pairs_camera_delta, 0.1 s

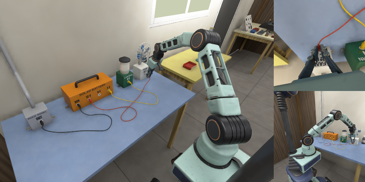R 95 -127 1177, -21 54 82, -74 46 -49, 11. Base. Camera 680, 6 -79 -61

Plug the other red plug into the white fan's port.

position x=-2 y=-4 z=+6 rotation rx=+0.0 ry=-0.2 rz=-0.1 grip=-11 | base forward=+0 left=+0 turn_left=+0.0
